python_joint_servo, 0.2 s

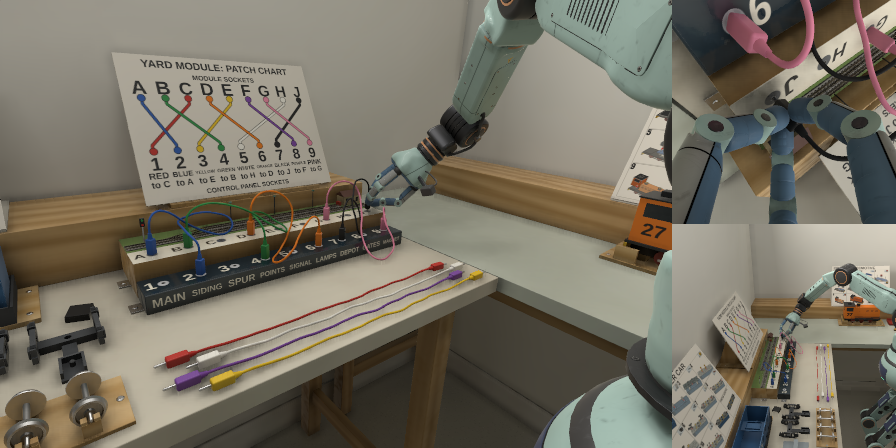R joints 35 53 72 62 58 -120, 608 -232 88, 49 50 -71, 49 52 70, 4, tips 0 -4 144, 12 5 146, -11 5 146. Torso joints 271. Base. Camera -39 349 326, 76 -56 -33, -58 -81 4
arm.servo_j([0.609, 0.930, 1.262, 1.078, 1.017, -2.103])
arm.gripper.move(0.004)
arm.move_thumb(0.000, -0.004, 0.144)
arm.move_index(0.012, 0.005, 0.146)
arm.move_middle(-0.011, 0.005, 0.146)
torso.move(0.271)
base.move(0.000, 0.000, 0.000)

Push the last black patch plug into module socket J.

arm.servo_j([0.603, 0.922, 1.261, 1.049, 1.006, -2.075])
arm.gripper.move(0.005)
arm.move_thumb(0.000, -0.006, 0.144)
arm.move_index(0.013, 0.006, 0.146)
arm.move_middle(-0.012, 0.006, 0.146)
